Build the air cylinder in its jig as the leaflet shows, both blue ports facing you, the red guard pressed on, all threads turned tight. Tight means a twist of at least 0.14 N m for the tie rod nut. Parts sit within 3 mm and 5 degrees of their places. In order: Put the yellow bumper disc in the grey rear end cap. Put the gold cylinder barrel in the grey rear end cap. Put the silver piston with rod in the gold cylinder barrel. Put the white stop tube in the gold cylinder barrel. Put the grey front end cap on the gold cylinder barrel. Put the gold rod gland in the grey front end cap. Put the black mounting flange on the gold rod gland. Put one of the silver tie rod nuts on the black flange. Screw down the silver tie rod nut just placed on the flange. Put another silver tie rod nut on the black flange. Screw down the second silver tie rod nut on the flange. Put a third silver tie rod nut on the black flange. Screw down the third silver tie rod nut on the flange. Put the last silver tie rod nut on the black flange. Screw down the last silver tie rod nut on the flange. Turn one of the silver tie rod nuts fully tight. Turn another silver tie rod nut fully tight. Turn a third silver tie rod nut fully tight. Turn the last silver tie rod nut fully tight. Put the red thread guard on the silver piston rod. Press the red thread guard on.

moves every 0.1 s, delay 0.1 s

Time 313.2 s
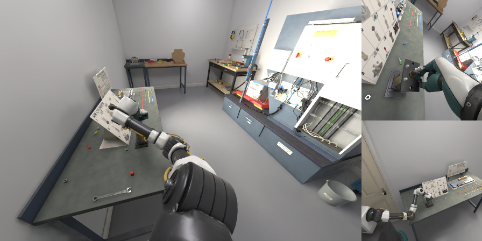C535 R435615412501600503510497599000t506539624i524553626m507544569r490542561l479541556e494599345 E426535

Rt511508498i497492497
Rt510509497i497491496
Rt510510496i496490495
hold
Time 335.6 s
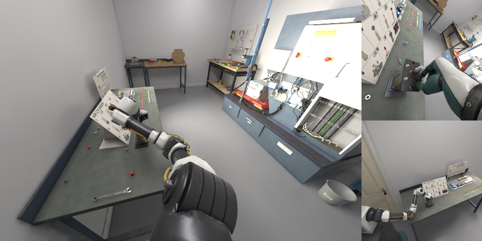C535 R435615412501600503510497599004t516533625i515560626m507544569r490542561l479541556e495600345 E426535

Rt493499500i506501500
Rt489503500i510497500
Rt489506500i510495500
Rt495507500i505493500
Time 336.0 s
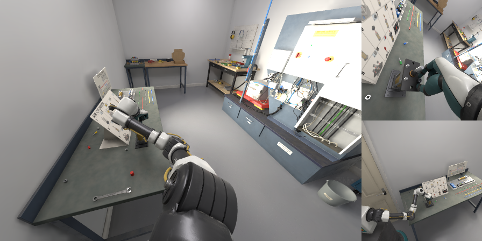C535 R435615412501600503510497599005t507532625i524560626m507544569r490542561l479541556e495600345 E426535

Rt503509499i499491498
Rt509512498i495488497
Rt510511498i495488496
Rt510506499i495492498
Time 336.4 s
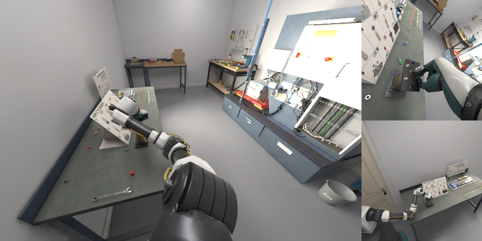C535 R435615412501600503510497599000t506539624i525553625m507544569r490542561l479541556e495600345 E426535

Rt510507499i496492497
Rt511507498i496492496
Rt510509497i497491496
Rt510510496i496490495
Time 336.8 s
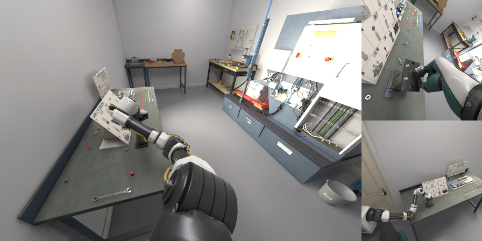C535 R435615412501600503510497599000t508537625i523555626m507544569r490542561l479541556e495599345 E426535

Rt510511496
Ri497488495
Rt508513496
hold
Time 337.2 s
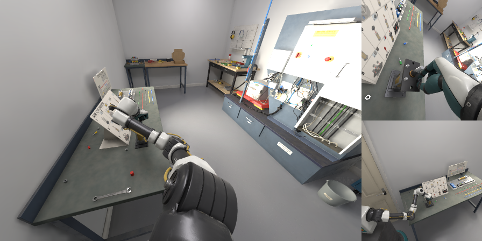C535 R435615412501600503510497599001t514534625i516557626m507544569r490542561l479541556e495599345 E426535

Rt502498499i500502500
Rt501495499i499505500
Rt499496500i500504500
Rt495498500i505502500
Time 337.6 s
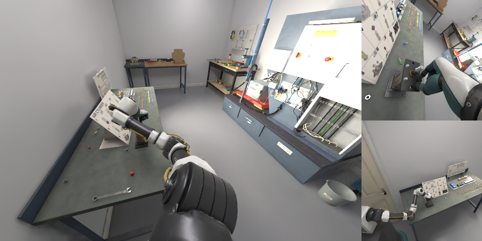C535 R435615412501600503510497599004t516532624i516559626m507544569r490542561l479541556e495600345 E426535

Rt490502500i509499500
Rt489505500i511495500
Rt492507500i507494500
Rt500508500i501492499
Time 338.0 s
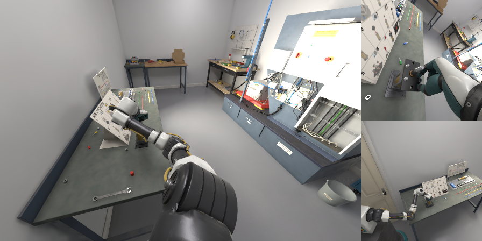C535 R435615412501600503510497599005t507532624i524560626m507544569r490542561l479541556e495600345 E426535

Rt507511499i496489497
Rt510512498i494487496
Rt510507499i495492497
hold
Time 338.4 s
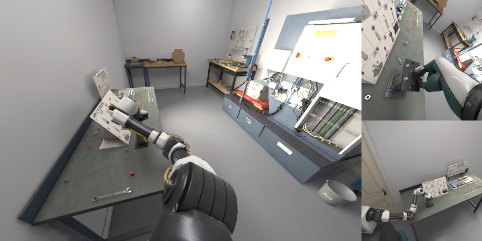C535 R435615412501600503510497599000t506539625i524553626m507544569r490542561l479541556e495599345 E426535

Rt511507498
Rt510509497i497491496
Rt511510497i497490496
Rt510511496i497489495
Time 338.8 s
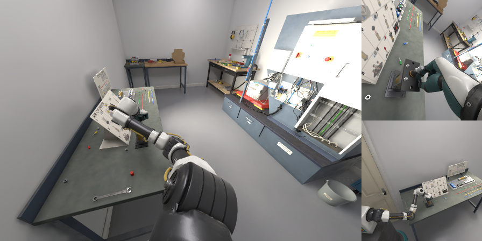C535 R435615412501600503510497599000t509537625i521556626m507544569r490542561l479541556e495599345 E426535

Ri497488495
Rt509513495
hold
Rt503499499i499501500
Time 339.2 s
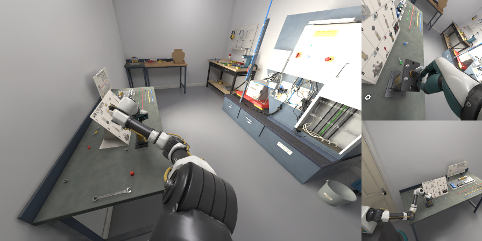C535 R435615412501600503510497599001t513535625i516557626m507544569r490542561l479541556e495600345 E426535

Rt502496500i500504500
Rt501496500i500504500
Rt497497500i503503500
Rt492500500i507500500
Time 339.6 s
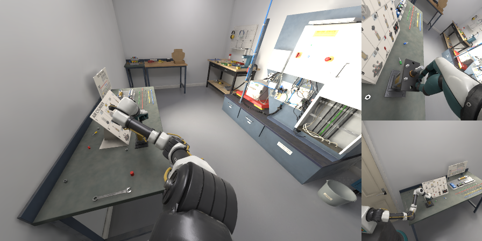C535 R435615412501600503510497599007t516531625i516561626m507544569r490542561l479541556e495600345 E426535

Rt488504500i510497500
Rt490506500i509495500
Rt497507499i504493499
Rt505510499i498490498
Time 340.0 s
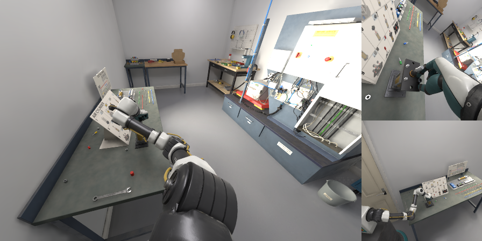C535 R435615412501600503510497599003t505533625i526559626m507544569r490542561l479541556e495600345 E426535

Rt509512498i494487496
Rt511508499i495491497
R500499499
Ri497492497
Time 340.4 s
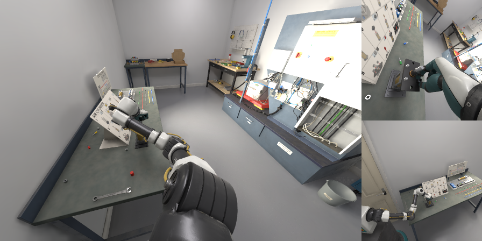C535 R435615412501600503510497599000t506539624i524553626m507544569r490542561l479541556e495599345 E426535

Rt510508498i497492497
Rt510509497i496491496
Rt510510496
Rt510511496i497489496
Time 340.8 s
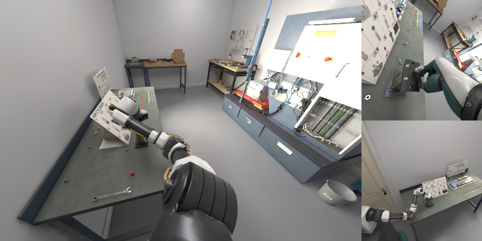C535 R435615412501600503510497599000t509536625i521556626m507544569r490542561l479541556e495600345 E426535

Ri498488496
Rt509513496
Rt504500500i497501500
Rt503497499i498503499
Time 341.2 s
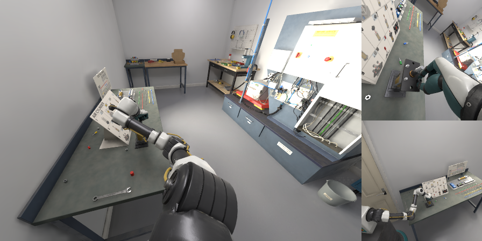C535 R435615412501600503510497599001t513535625i517557627m507544569r490542561l479541556e494600345 E426535

Rt502496499i499505499
Rt499497499i501503499
Rt494499500i505501500
Rt490502500i510498500
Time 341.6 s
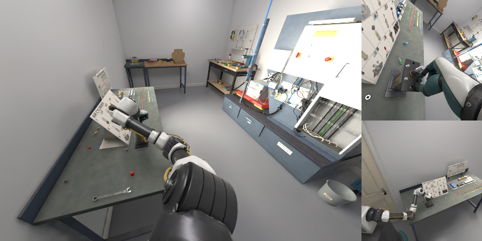C535 R435615412501600503510497599007t515531624i516561626m507544569r490542561l479541556e495600345 E426535

Rt489505500i510495500
Rt493507500i506494500
Rt501509500i500492499
Rt508511499i495488497
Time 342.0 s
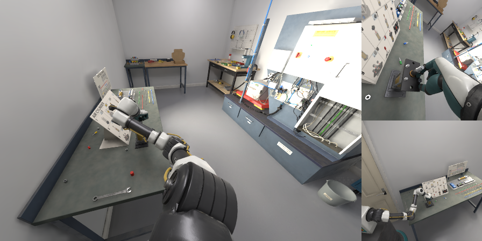C535 R435615412501600503510497599000t503536624i527557626m507544569r490542561l479541556e495600345 E426535

Rt510511498i494487496
Rt511507499i496492497
hold
Rt511508498i497492497
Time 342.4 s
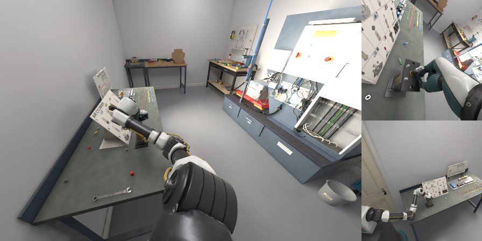C535 R435615412501600503510497599000t507538625i523554626m507544569r490542561l479541556e495600345 E426535

Ri497491496
Rt510510497i496490496
Rt510511496
hold
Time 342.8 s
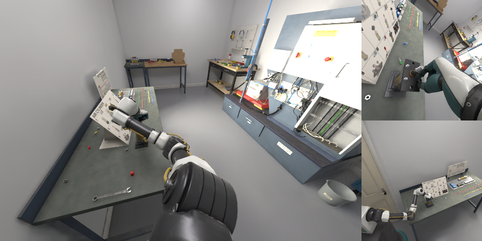C535 R435615412501600503510497599000t510536625i520556626m507544569r490542561l479541556e495600345 E426535

Rt509513495i499488495
hold
Rt504499500i498502500
Rt503496500i499505500
